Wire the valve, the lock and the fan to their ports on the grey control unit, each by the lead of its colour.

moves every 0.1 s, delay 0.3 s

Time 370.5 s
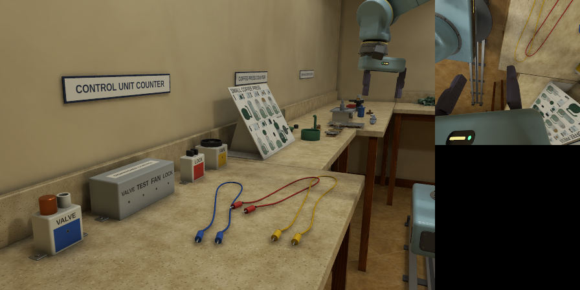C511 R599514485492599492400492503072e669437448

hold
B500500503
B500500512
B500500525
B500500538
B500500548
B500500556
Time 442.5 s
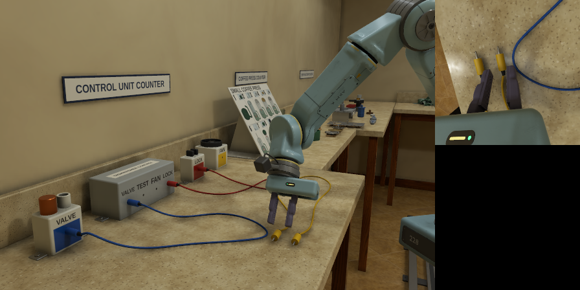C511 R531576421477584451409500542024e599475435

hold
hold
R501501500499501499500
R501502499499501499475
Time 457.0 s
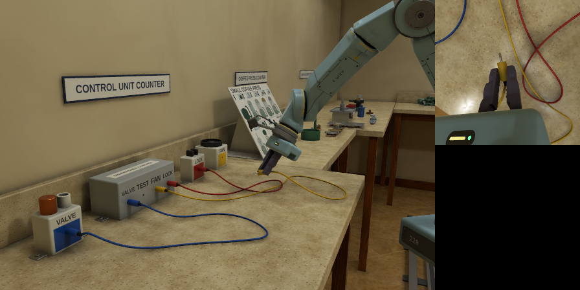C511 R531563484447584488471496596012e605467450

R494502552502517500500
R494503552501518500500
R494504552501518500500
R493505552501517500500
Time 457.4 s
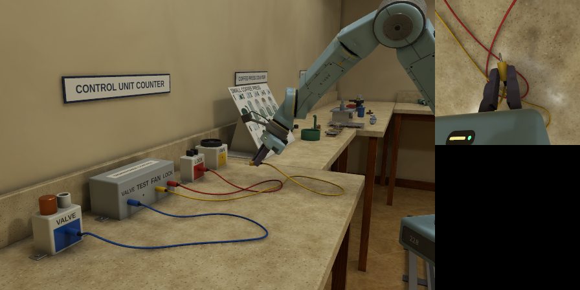C511 R528563507446584504498494600012e598473454

R493506551501517500500
R492508550501517500500
R492510542501515500500
R492511536501513500500
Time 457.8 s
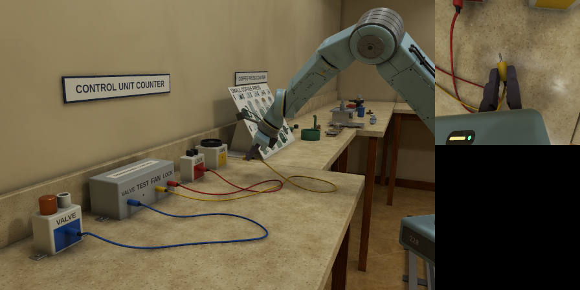C511 R525566530449584519525493597012e587482460

R493511525501510500500
R494509513501506500500
R496505506
hold
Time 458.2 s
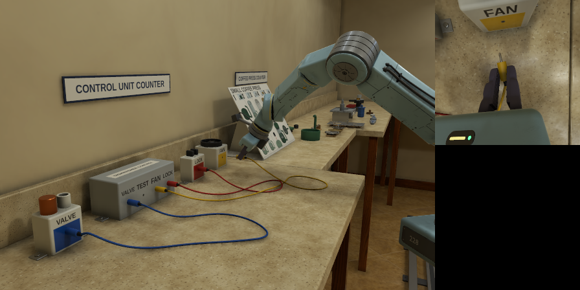C511 R521570546454584530543492590012e578493465

R500500500500500500500
R500500499
R499500500
R494500502
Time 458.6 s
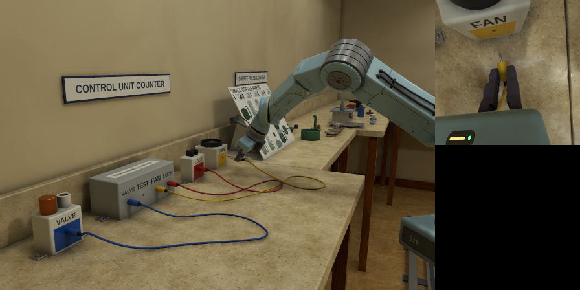C511 R520571548455583532545491589012e577495465

R488501505500501500500
R486502506
R487501505
R490500504
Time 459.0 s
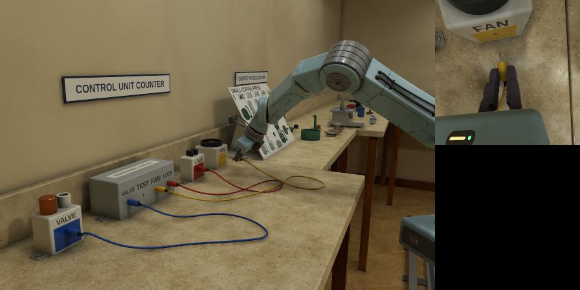C511 R517572549455584532546491588012e575497466

R492500504
R493500504
R493499504500500501500
R490500505
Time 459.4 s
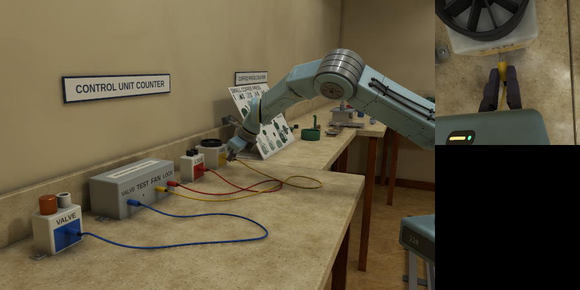C511 R513572550455584532546491588012e573501468

R490500504501500502500
R490500505
R488499506501500503500
R489499505
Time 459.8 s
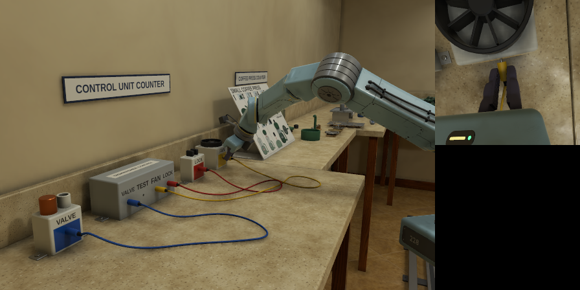C511 R511572552455583532546491588012e572503469

hold
hold
hold
R497500501501501501500
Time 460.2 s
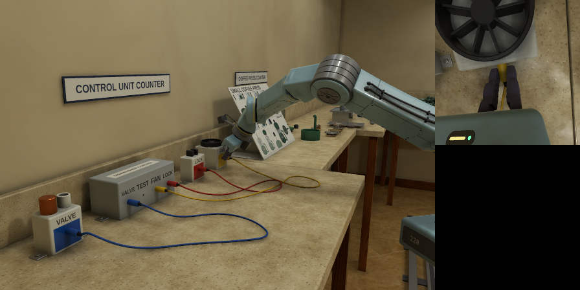C511 R509571553454583531546492588012e572504470

R501500499500501500500
R502500498
hold
R502500498500500499500
hold
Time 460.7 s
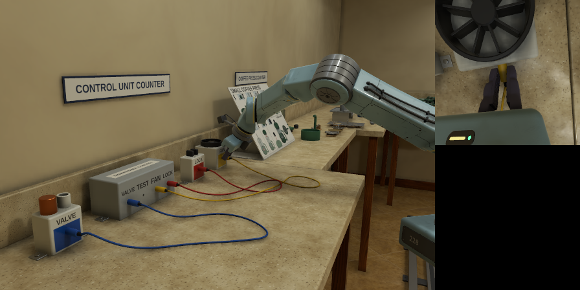C511 R509571553455583532546492588012e572503469

hold
R502500498499500500512
hold
hold
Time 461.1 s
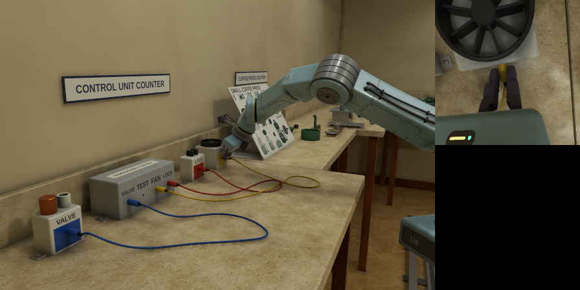C511 R509571552455583532547491588012e572503469

hold
R501499499
R504493497e501497495
R509485495500499499507
